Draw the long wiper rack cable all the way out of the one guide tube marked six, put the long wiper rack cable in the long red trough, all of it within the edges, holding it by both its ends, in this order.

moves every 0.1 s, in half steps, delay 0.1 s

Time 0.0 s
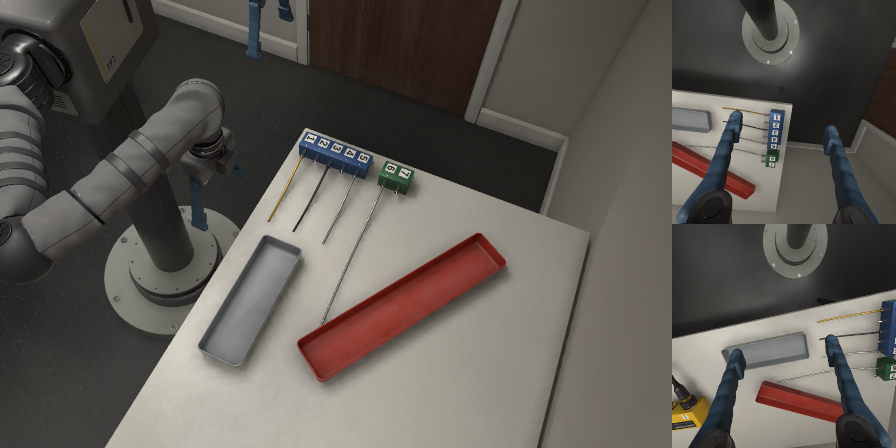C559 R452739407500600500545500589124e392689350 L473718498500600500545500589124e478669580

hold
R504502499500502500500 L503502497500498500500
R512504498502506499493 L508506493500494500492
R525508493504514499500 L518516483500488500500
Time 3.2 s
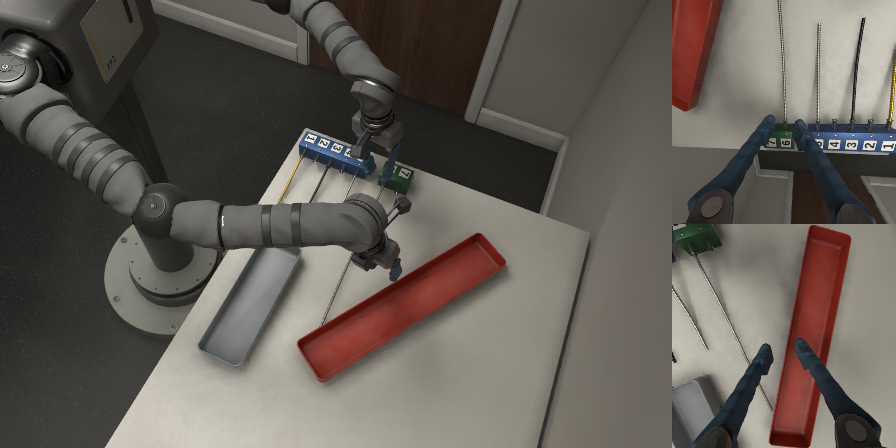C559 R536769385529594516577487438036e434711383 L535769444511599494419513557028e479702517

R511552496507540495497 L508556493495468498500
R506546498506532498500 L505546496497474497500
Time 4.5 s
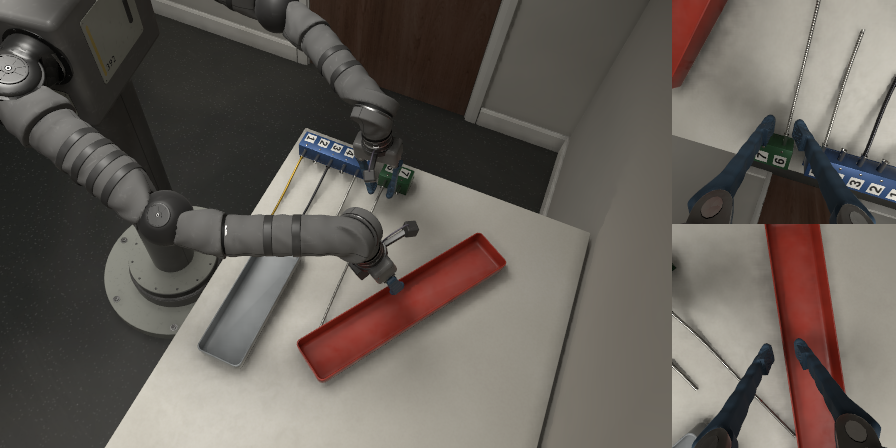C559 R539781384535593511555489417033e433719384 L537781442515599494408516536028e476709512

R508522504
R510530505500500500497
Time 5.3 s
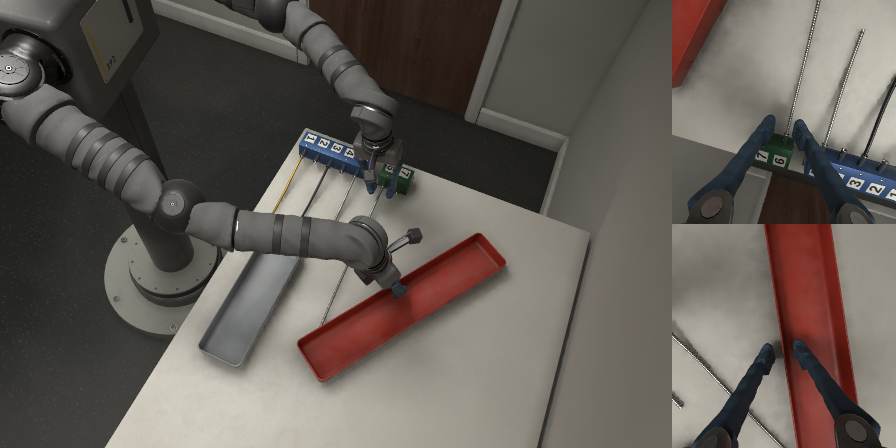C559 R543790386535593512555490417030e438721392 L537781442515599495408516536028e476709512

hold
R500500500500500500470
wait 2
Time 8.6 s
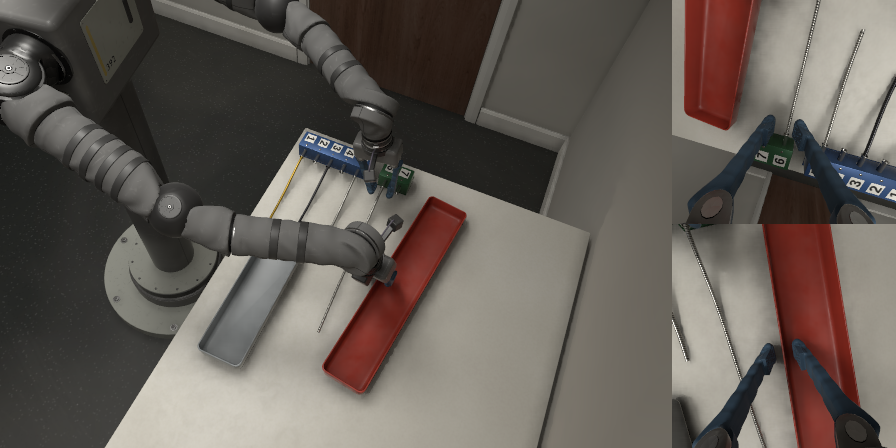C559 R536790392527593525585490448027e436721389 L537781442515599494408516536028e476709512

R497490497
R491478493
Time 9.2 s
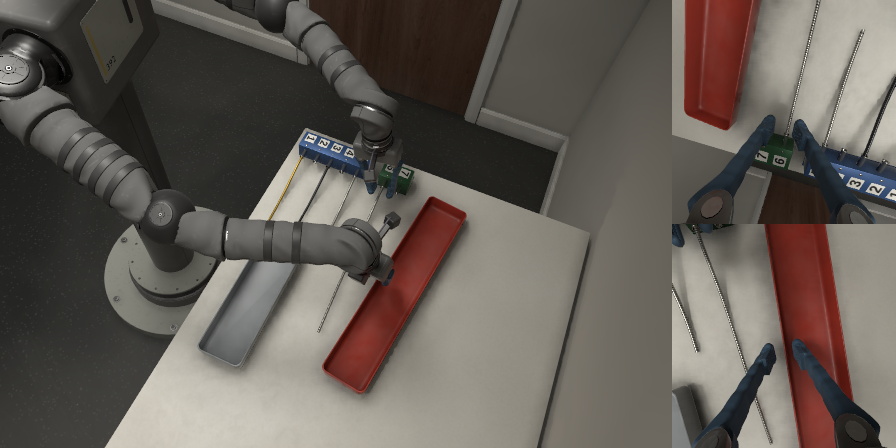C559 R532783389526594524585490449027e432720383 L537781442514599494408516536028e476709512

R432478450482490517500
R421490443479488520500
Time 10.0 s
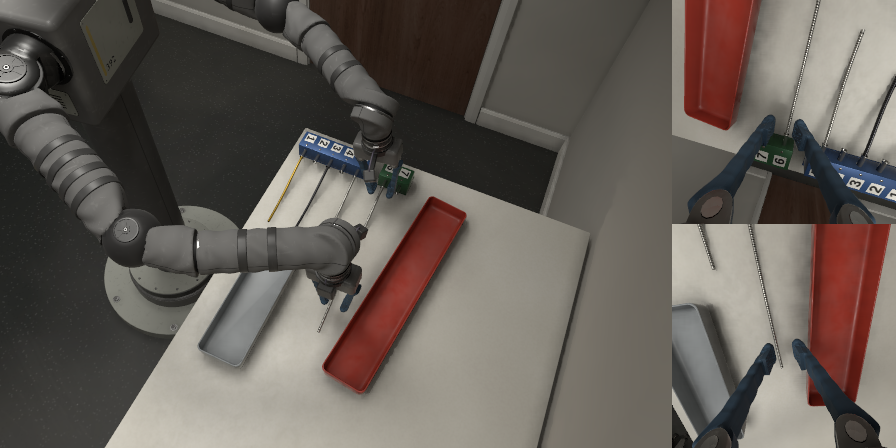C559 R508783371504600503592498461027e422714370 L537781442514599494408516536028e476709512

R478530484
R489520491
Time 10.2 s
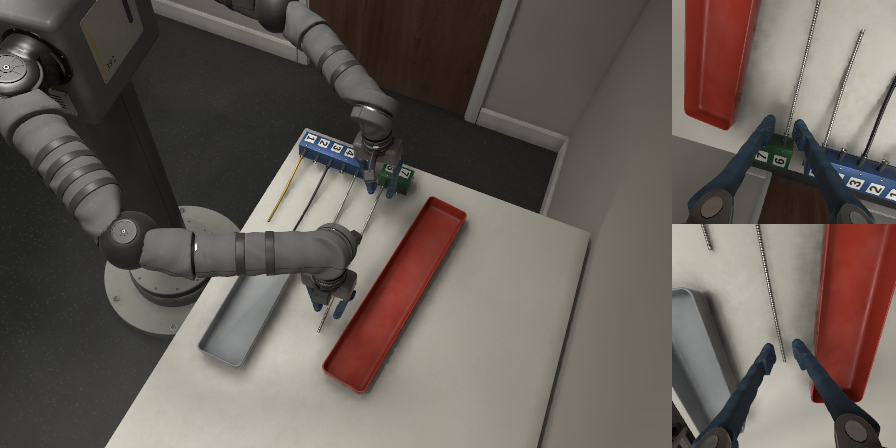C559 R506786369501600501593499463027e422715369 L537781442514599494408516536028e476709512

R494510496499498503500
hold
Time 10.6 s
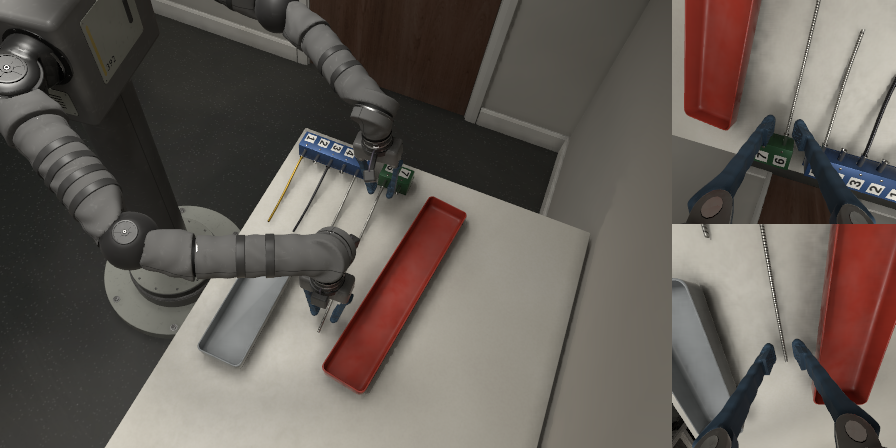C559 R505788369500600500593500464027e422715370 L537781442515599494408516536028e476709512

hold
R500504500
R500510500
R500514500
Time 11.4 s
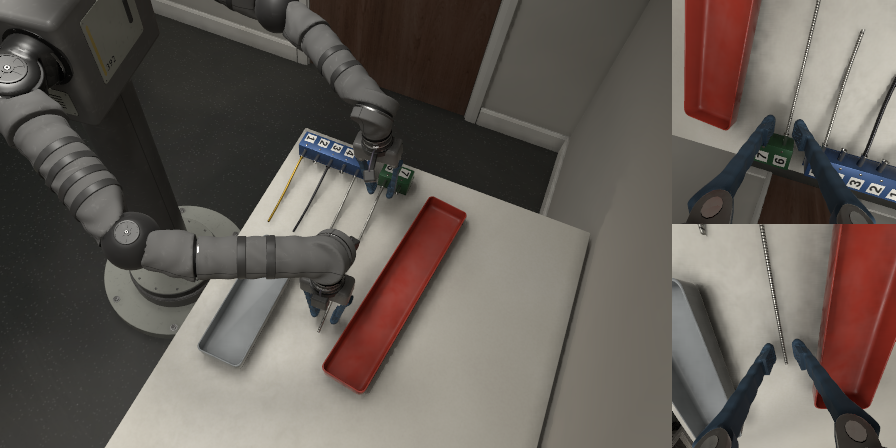C559 R505790369500600500593500464027e422716370 L537781442515599494408516536028e476709512

R498516501
R498514501
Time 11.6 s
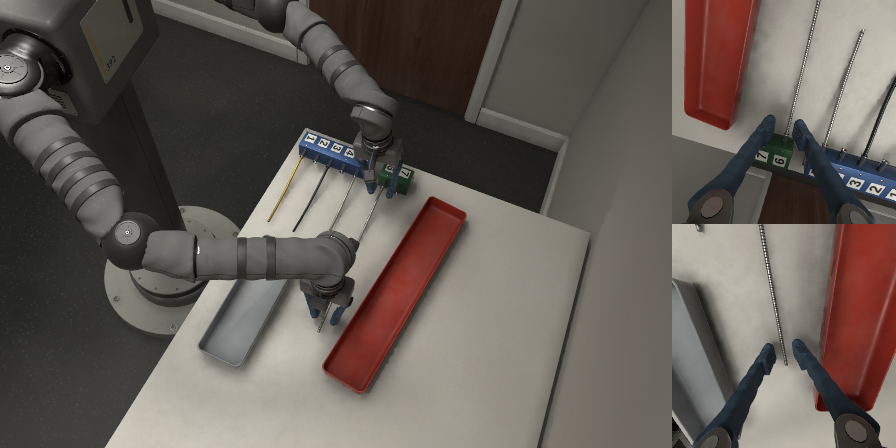C559 R505792369500600500593500464027e422717371 L537781442515599494408516536028e476709512

R500514500
R500514500
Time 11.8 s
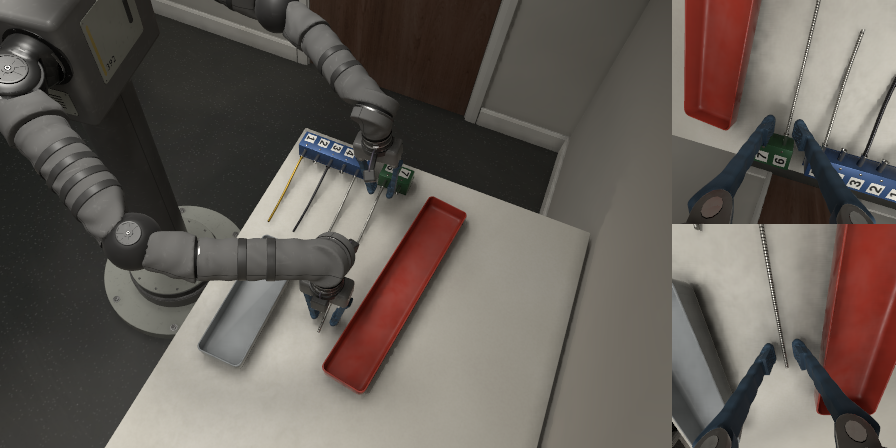C559 R505793369500600500593500464027e422718371 L537781442515599494408516536028e476709512

R500514500
R500514500
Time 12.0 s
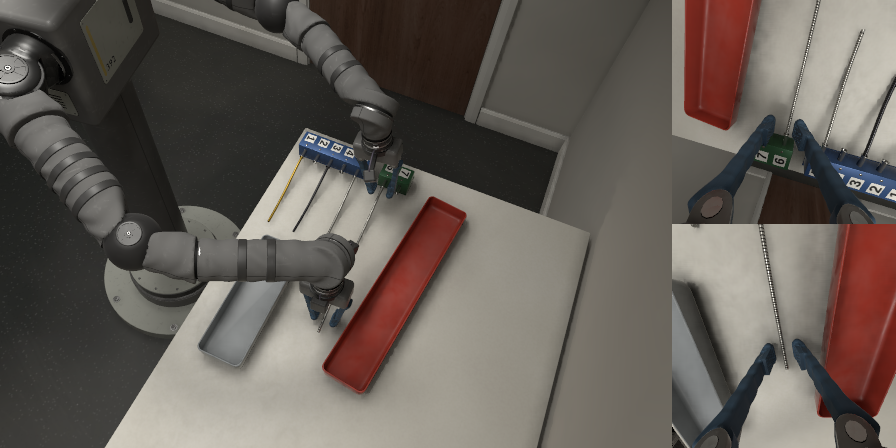C559 R505794369500600500593500464027e422718371 L537781442515599494408516536028e476709512

R499516498
R500500500
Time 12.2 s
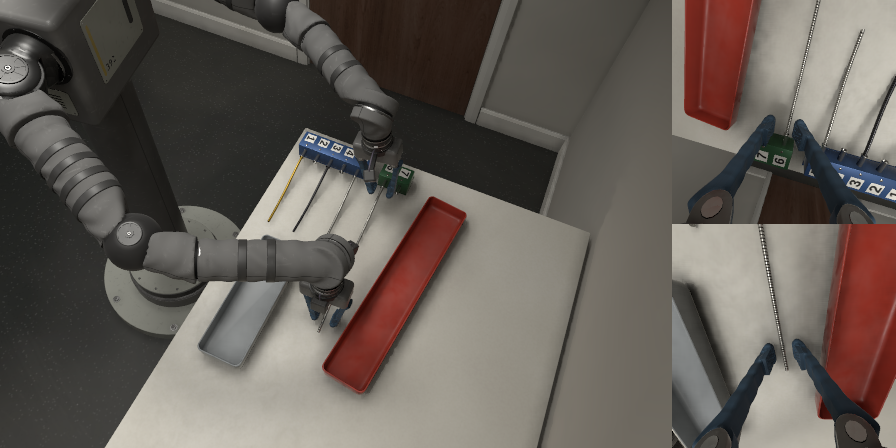C559 R505794369500600500593500464026e422718371 L537781443515599494408516536028e476709512

hold
hold
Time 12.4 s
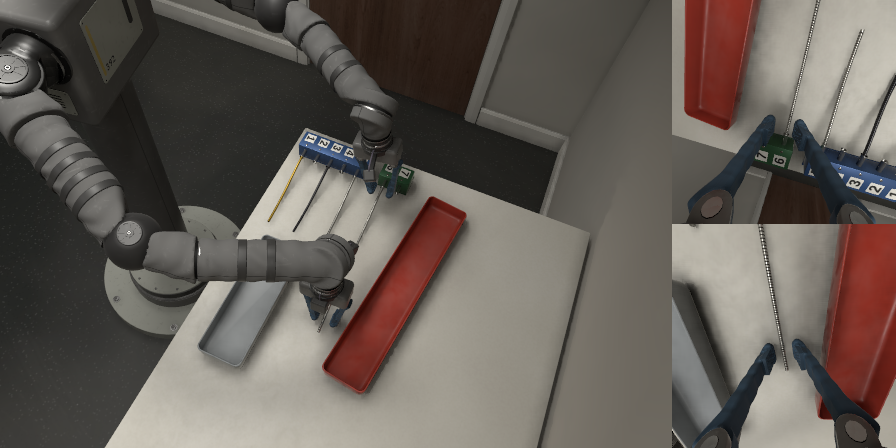C559 R505794369500600500593500464026e422718371 L537781442515599494408516536028e476709512

hold
hold
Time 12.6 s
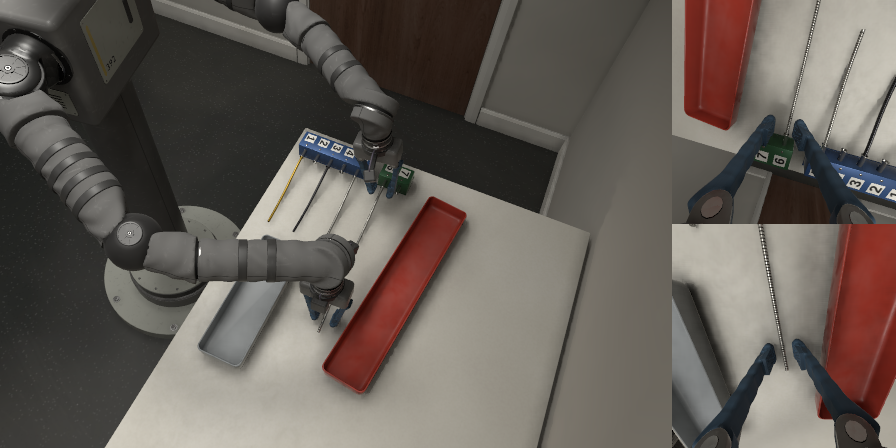C559 R505794369500600500593500464026e422718371 L537781443515599494408516536028e476709512

hold
R499504498
R499508498500500500473
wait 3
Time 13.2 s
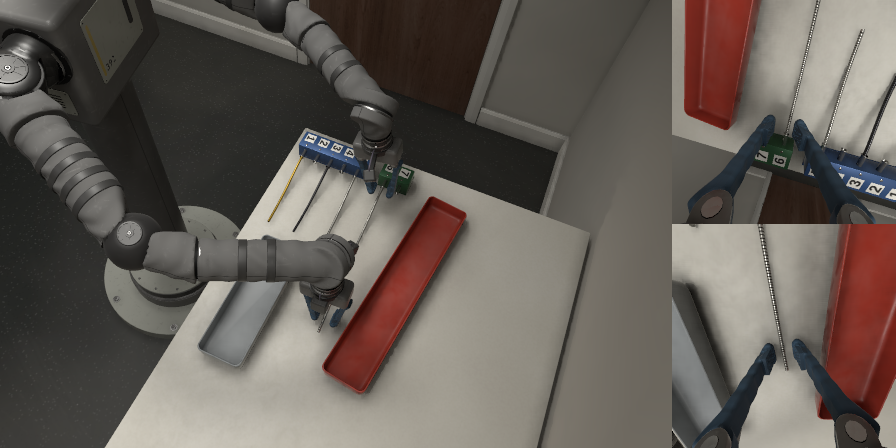C559 R505794369500600500593500464026e422718371 L537781443515599494408516536028e476709512

hold
hold
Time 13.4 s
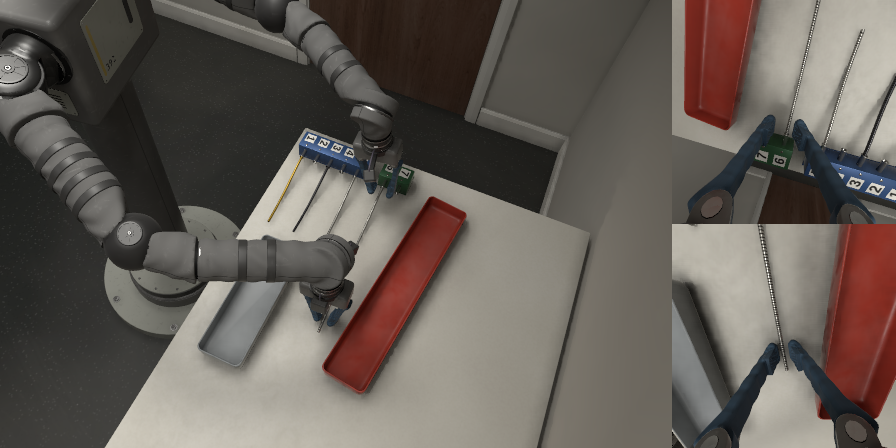C559 R505795368500600500593500464003e422718371 L537781442515599494408516536028e476709512

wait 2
R499500498 L500504500
R500494494 L500508500
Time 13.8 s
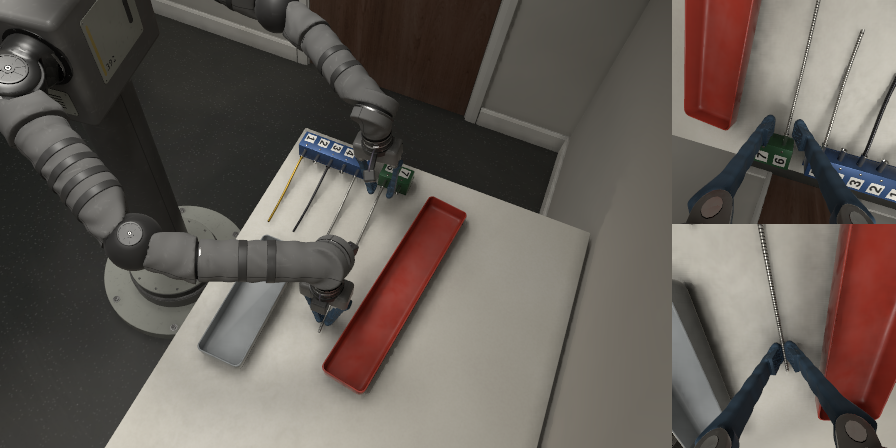C559 R505795368500600500593500464003e422718371 L537781442515599494408516536028e476709512

R498484488 L500514500
R498472482 L499520503
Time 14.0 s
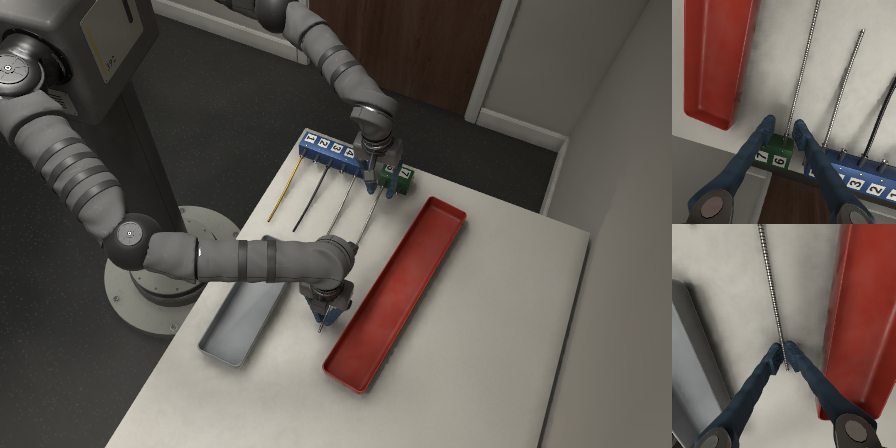C559 R505795368500600500593500464003e422718371 L537781442514599494408516536028e476710512

R498464475 L499526503
R499458473 L499530503
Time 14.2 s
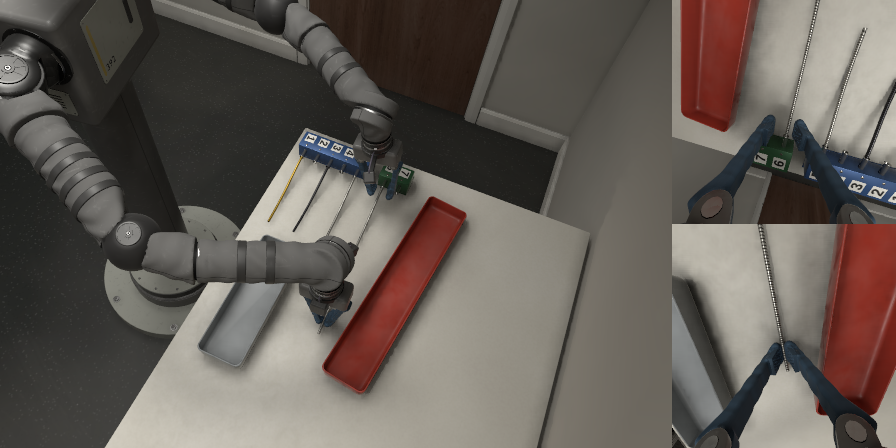C559 R504792366500600500593500463003e421716370 L537783443514599494408515536028e476711512

R497460473 L499530503501500502500
R496464476 L498526501
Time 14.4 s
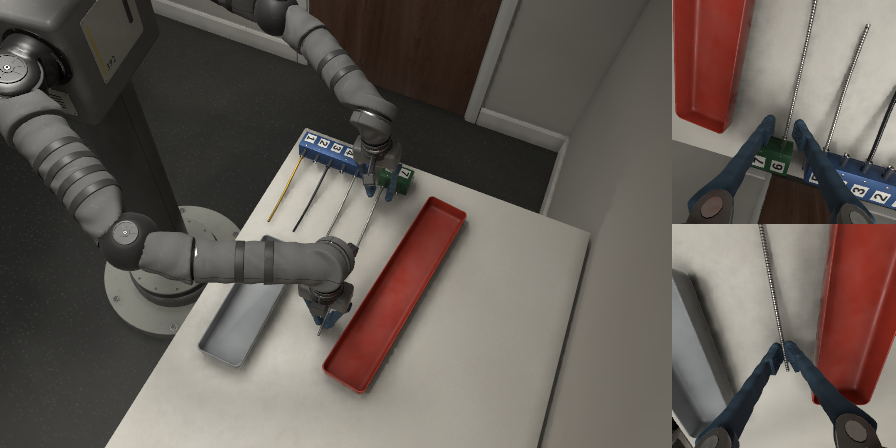C559 R504789364500600500593500464003e421714369 L537786443514599495408515536028e475712511

R498472482 L498520501
R500480487 L500514500
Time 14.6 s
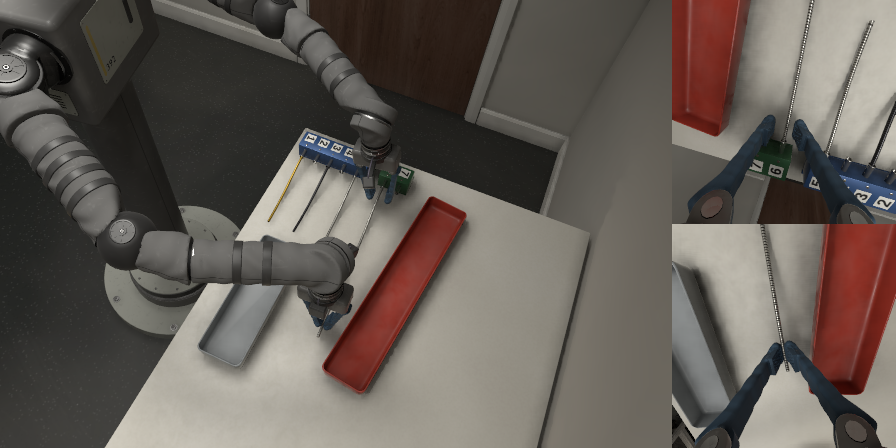C559 R504786362500600500593500464003e421713368 L537788443514599495408515536028e475713510

R500488494 L500508500
hold
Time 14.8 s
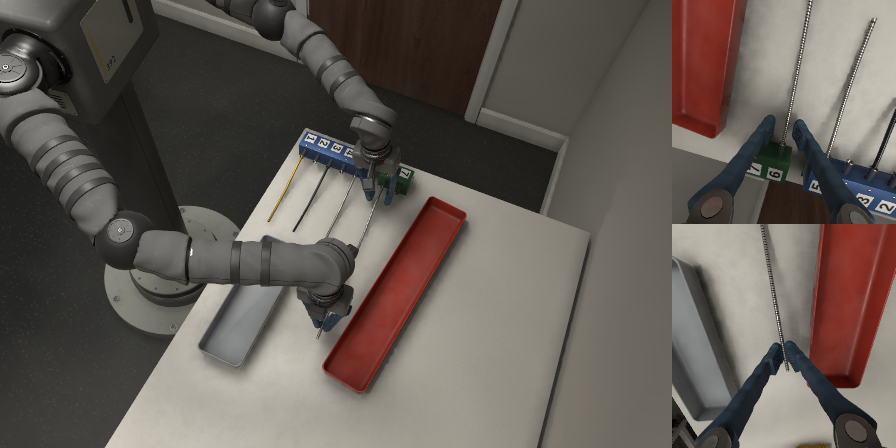C559 R504784361500600500593500464003e421712368 L536789443514599495408515537028e474713510

hold
L500500500500500500472
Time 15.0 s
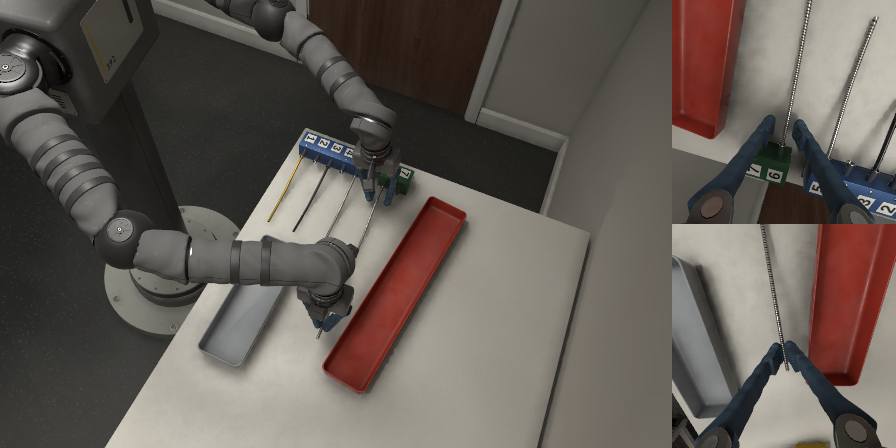C559 R504784361500600500593500464003e421712368 L536789443514599495408515537028e474714510

hold
hold
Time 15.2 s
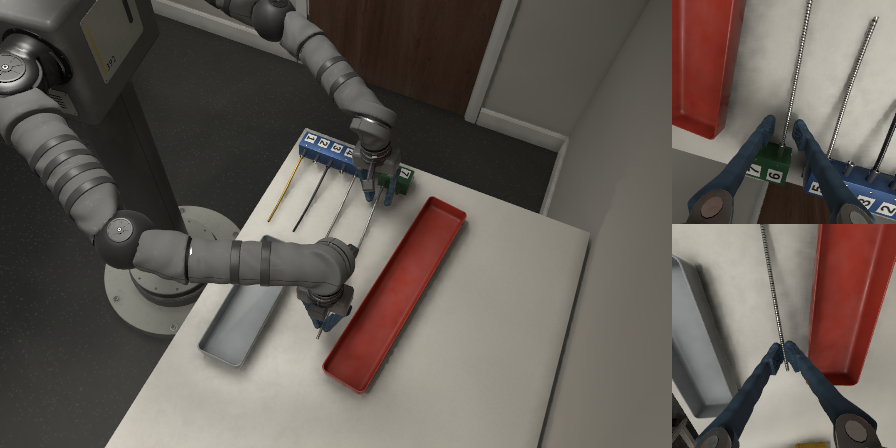C559 R504784361500600500593500464003e421712368 L536789443514599495408515537021e474714510

hold
hold
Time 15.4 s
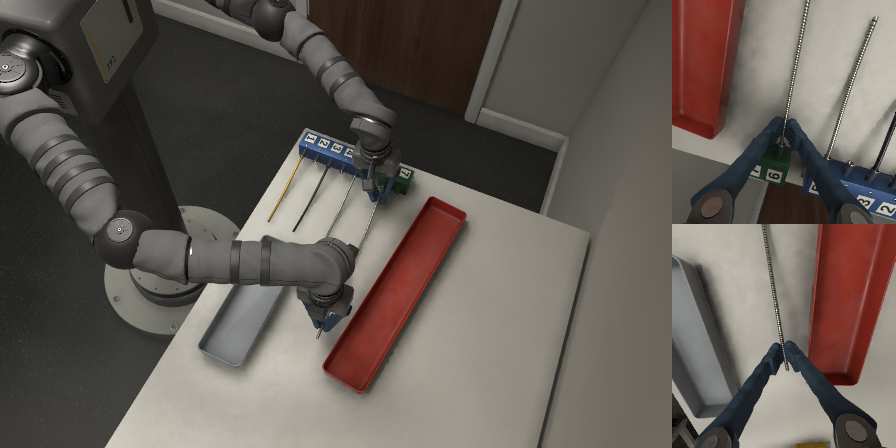C559 R504784361500600500593500464003e421712368 L536790443513599495408514536005e474714510

hold
R499500498
R498498494 L498500494499500498500
R496494489 L496500489
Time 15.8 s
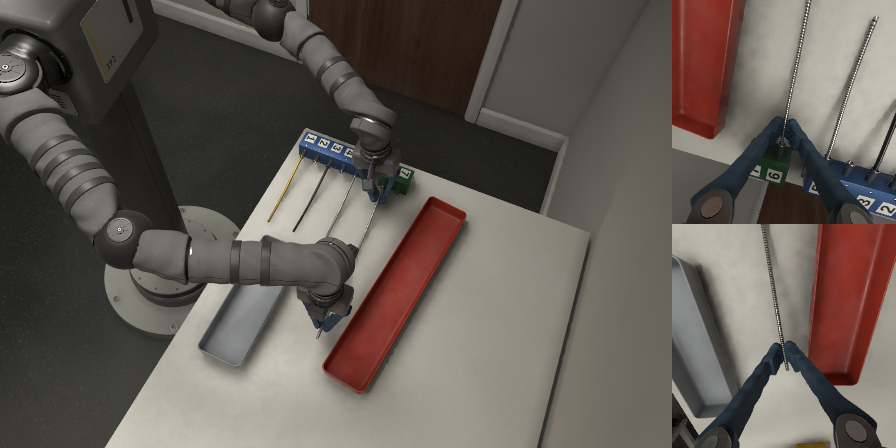C559 R504784361500600500593500464002e421712368 L536789443514599495408514536005e474714510

R493486479 L492500477499500496500
R488480470 L486496467498500494500
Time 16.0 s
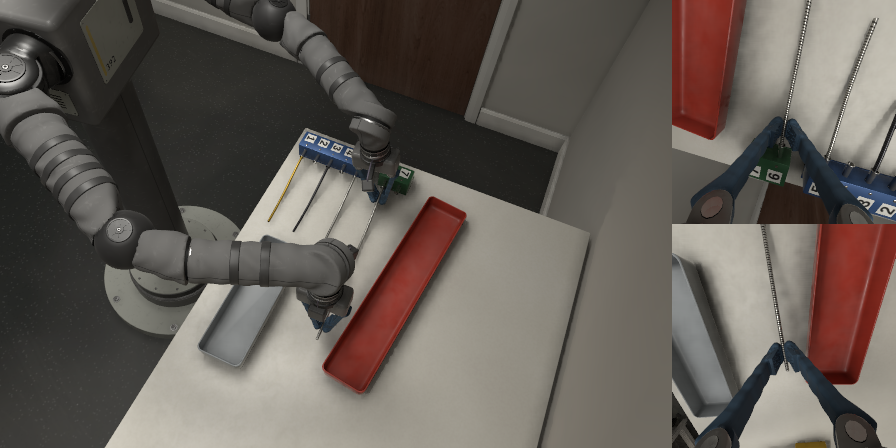C559 R503783360500600500593500464002e420711368 L536789442514599495408515536005e474714509

R484470461 L484486459498500494500
R484460459 L483474457498500494500
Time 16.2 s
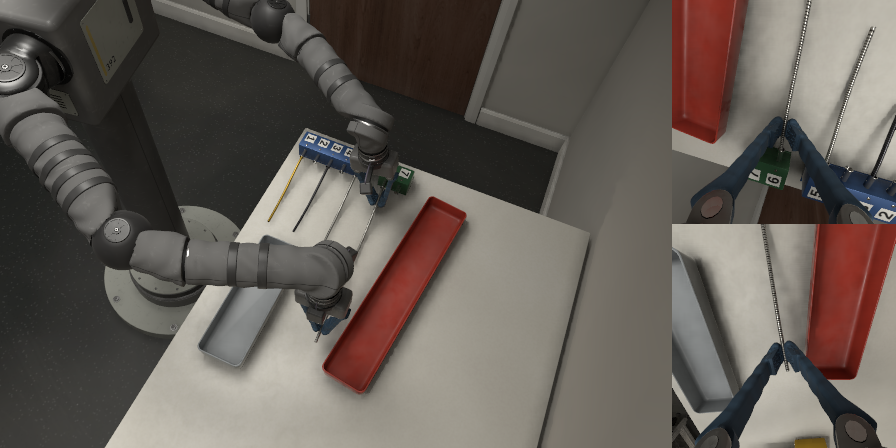C559 R503782358500600500593500464002e420710367 L535789440515599494408516536005e474714508

R485454463 L484462461
R488454470 L488454470
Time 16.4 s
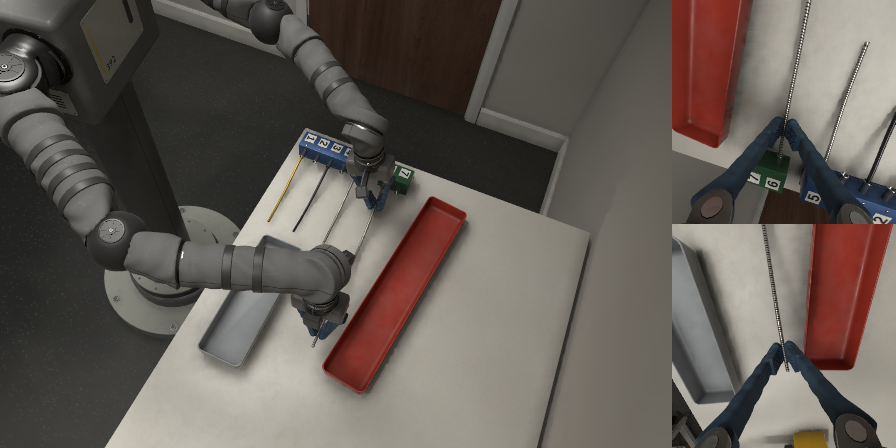C559 R501779354500600500593500464002e419709366 L534788436517598493409518536005e473713506

R491462480 L491458480
R495472487 L495466487
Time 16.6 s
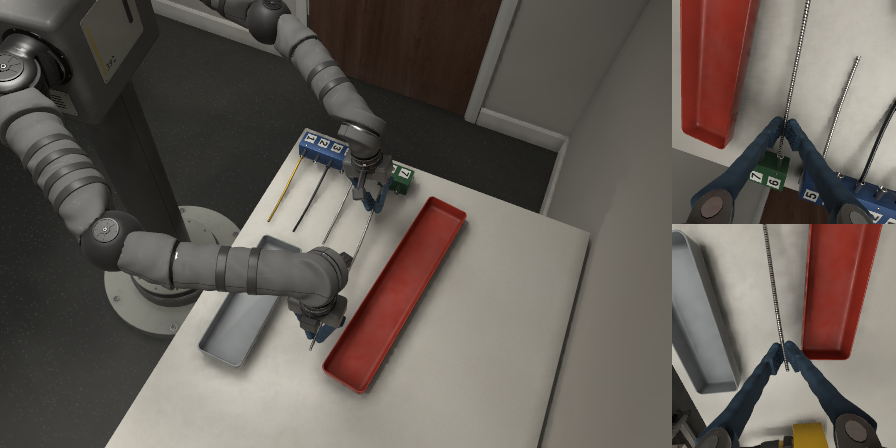C559 R500774351500600500593500464002e417705364 L532783433518598493409519536005e472710504

R498486494 L498480494
hold
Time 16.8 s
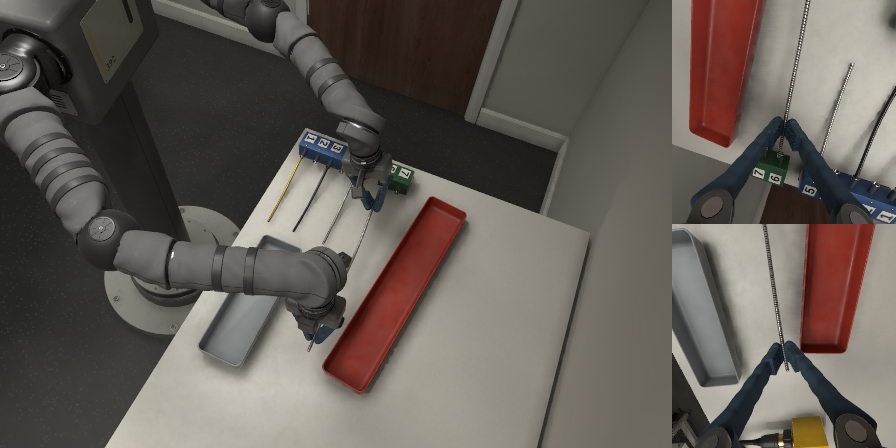C559 R500772350500600500593500464002e417704364 L532780432518598493409519536005e472708503

R500498500
hold
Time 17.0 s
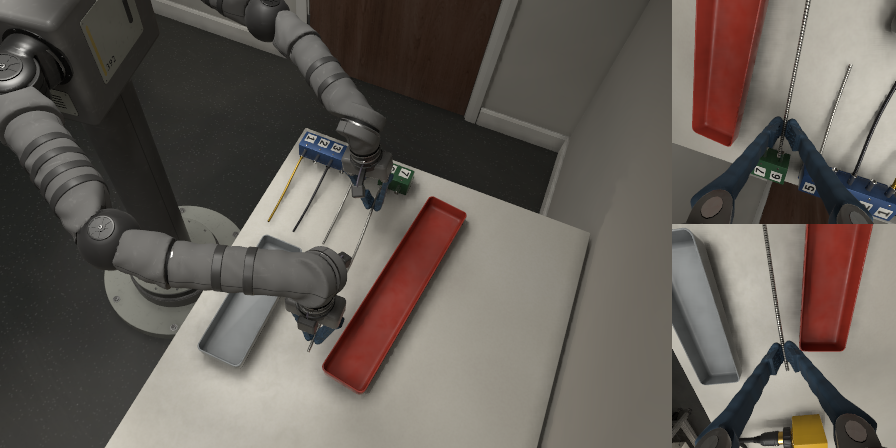C559 R500771350500600500593500464002e417704364 L532779432518598493409519536005e472708503

hold
L502498499
R504498501499502498500 L506490498499502496500
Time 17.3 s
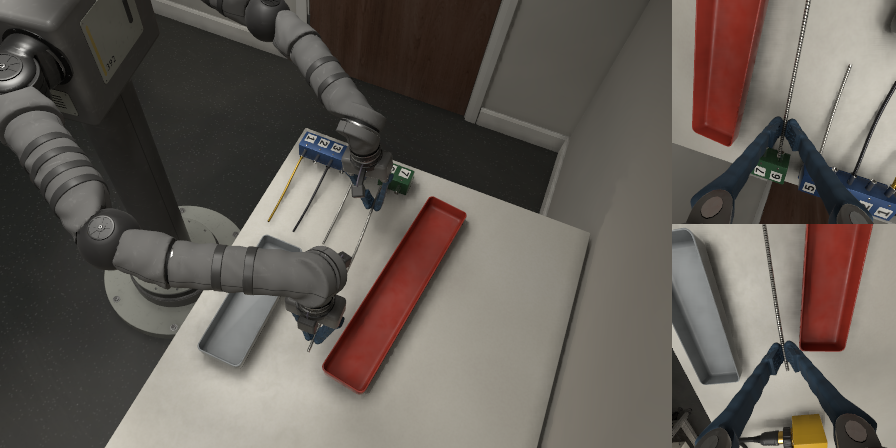C559 R500771350500600500593500464002e417704364 L532779432518598493409519536005e472708503

R508496499 L513480495495502493500
R516494499499504496500 L528466490493504486500
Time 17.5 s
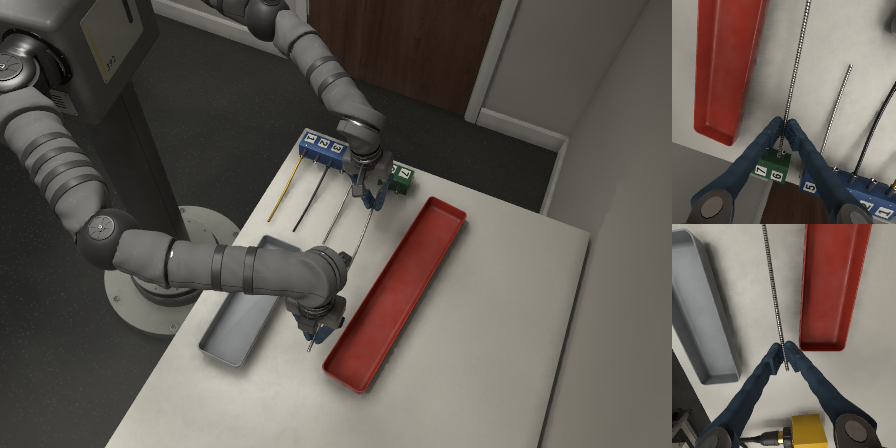C559 R500771350500600500593500463002e417704364 L533778431519598492409521537005e472708504

R527492497498506494500 L544456487489506481500
R535490496495508491500 L557452482485508474500
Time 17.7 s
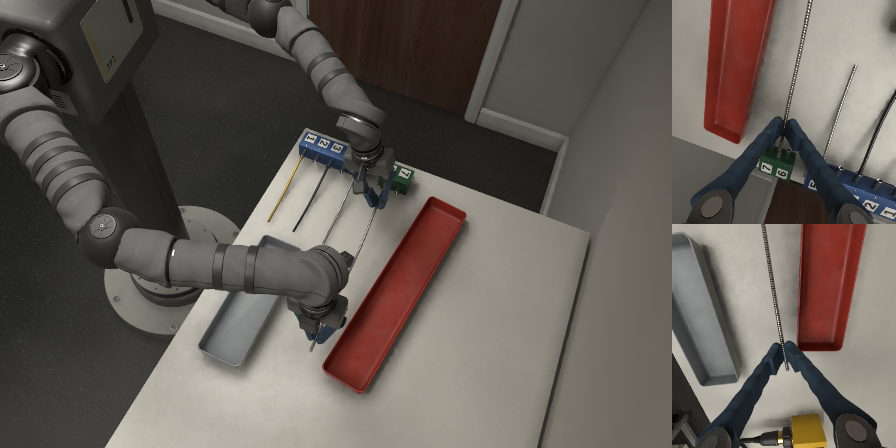C559 R501770350501600500593499462002e418704364 L535776431523597491410525537005e473707505

R540490494494508489500 L566456482483510468500
R543492496494508489500 L571470478479510465500
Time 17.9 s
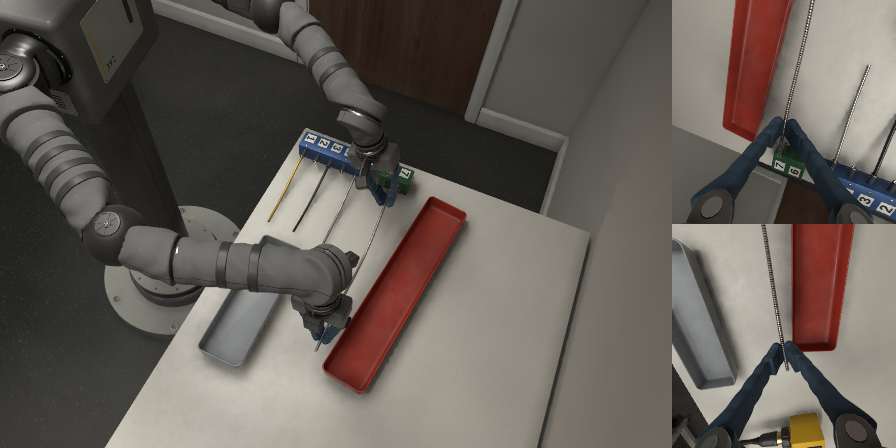C559 R505769349504600498591495459002e420704366 L542771429532593485415536538005e475706509

R544494493494510489500 L574480476479512463500
R544496493494510489500 L574490476479512463500
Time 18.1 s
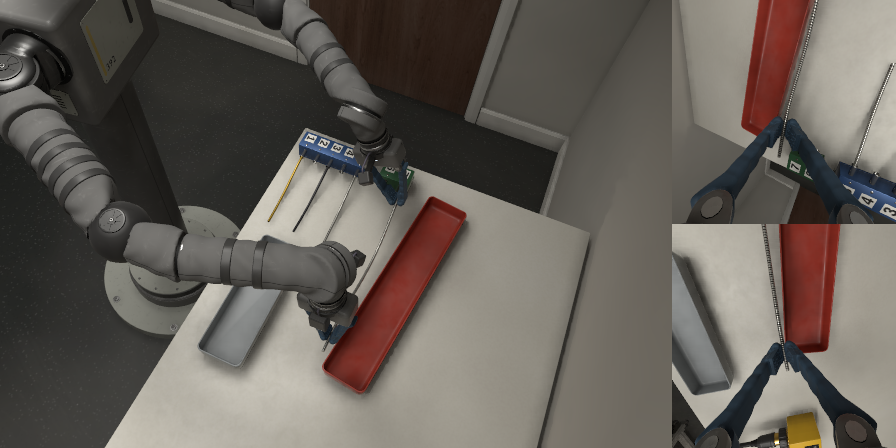C559 R508769349506600497590493458002e421704367 L546769427539590480419544538005e476706511

R544496493494510489500 L575492478479512463500
R544496493494510489500 L572494477481512462500
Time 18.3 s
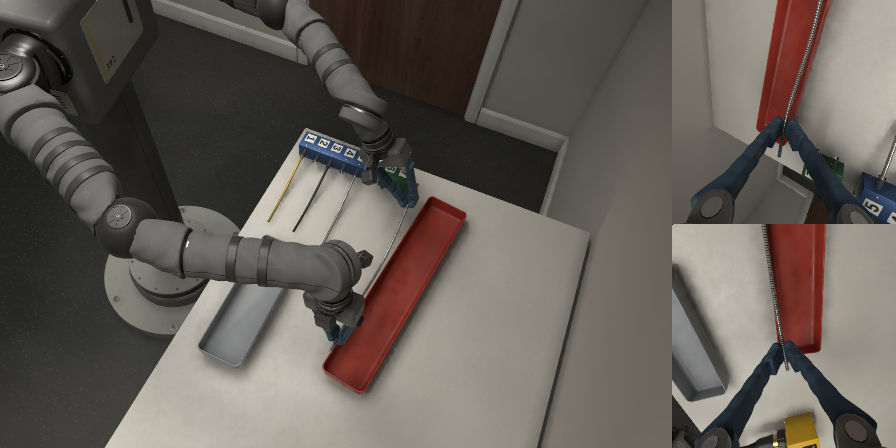C559 R513768348510599494588488454002e425704370 L554768425549582472427557538005e477709514

R544496493494510489500 L571494478481510462500
R540498494495508491500 L565494480482510466500
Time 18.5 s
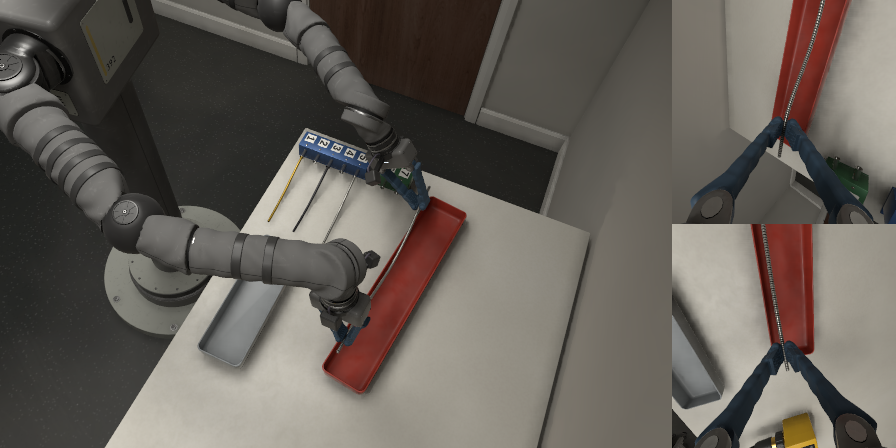C559 R516768348512599493587486453002e426704371 L559768424555577467433564538005e477711515

R535498496495508491500 L557494482483508470500
R527498497 L543496485486508477500
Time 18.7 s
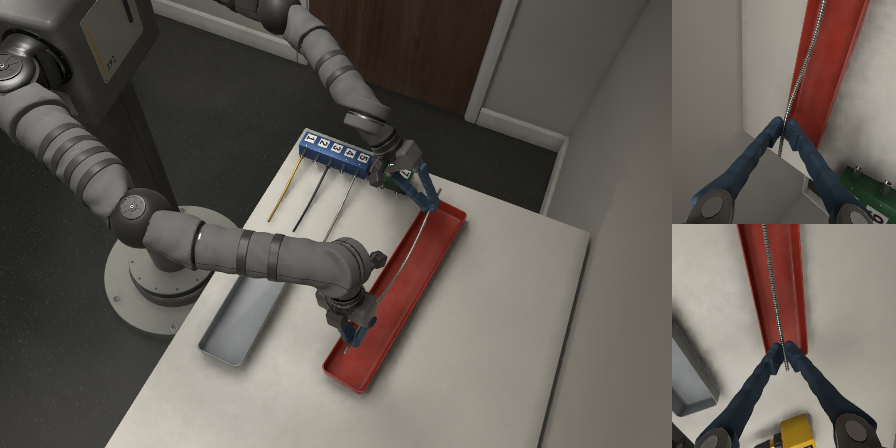C559 R519768347514599491585483451002e428704374 L564767422561569462441572536005e477713515

R520498497498504494500 L530498490490506484500e497508499
L517498494494502489500
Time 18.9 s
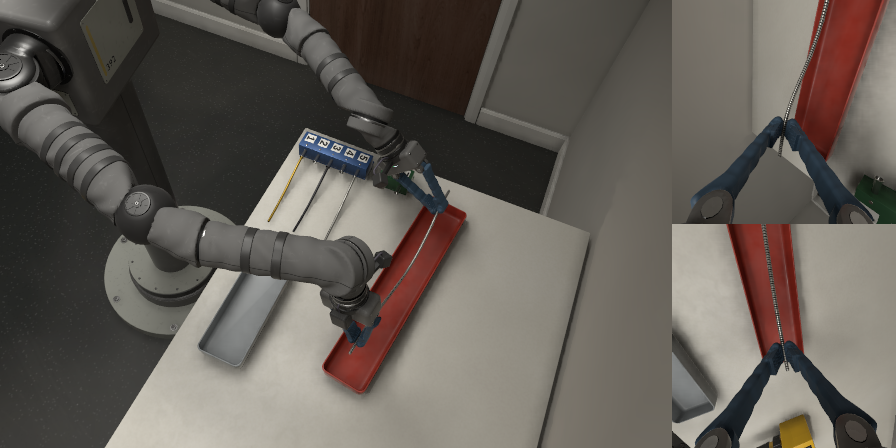C559 R521768347516598490584481449002e430704376 L568767421564564458446577534005e477715515

hold
L502498499499500498500
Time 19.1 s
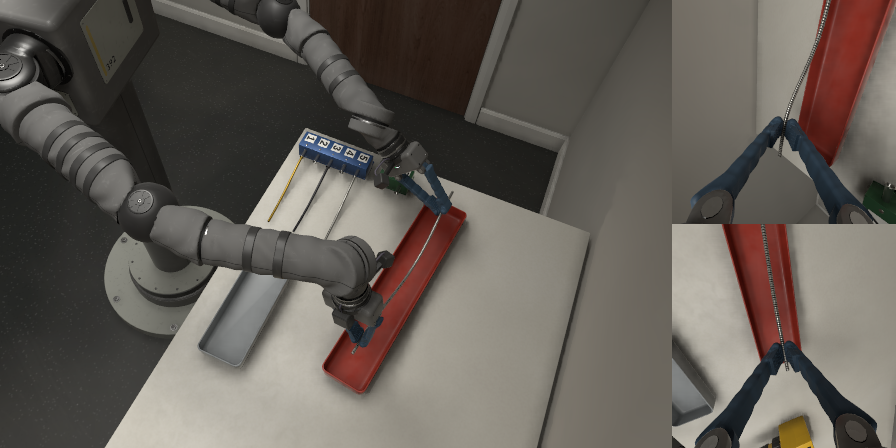C559 R522768347517598490584480449002e431704377 L570767421566561456449579533005e476716515

L500500500
hold
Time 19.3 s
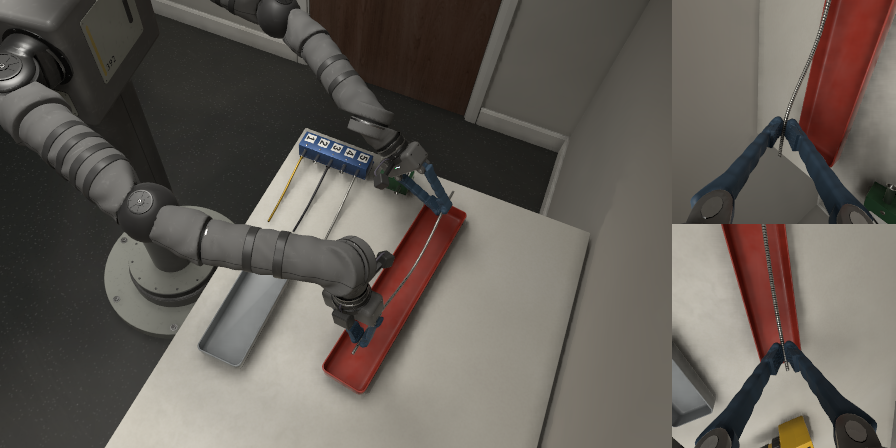C559 R522768347517598490584480449002e431704377 L570766421566561456449579533005e476716515

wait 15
R500508500 L500508500
R500518500 L500518500
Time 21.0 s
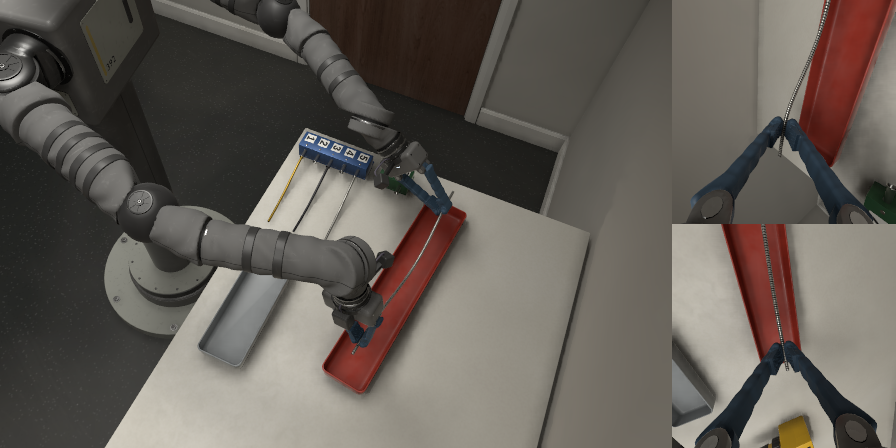C559 R522768347517598490584480449002e431704376 L570767421566561456449579533005e476716515

R500536500 L500534500
R500552500 L500548500
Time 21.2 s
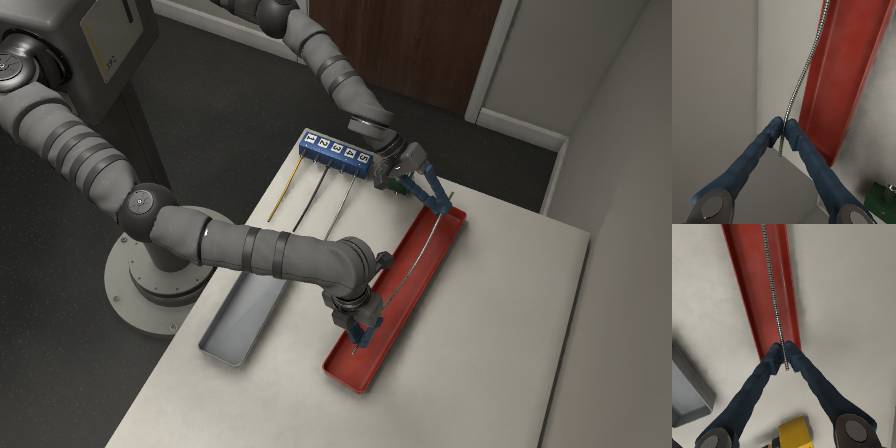C559 R522770347517598490584480449002e431705377 L570768420566561456449579533005e476717514

R500566500 L500558500
R501570502 L500560500
